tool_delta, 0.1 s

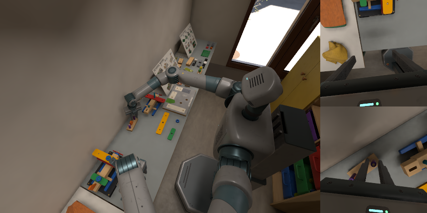R -219 1008 741, -6 99 12, 89 0 46, 32. L -104 755 166, 0 100 0, 36 0 93, 128. Base. Camera 1052, 0 76 65, 100 0 0

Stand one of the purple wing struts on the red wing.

R500500500500500500468 L500500500500500500500 B500500500
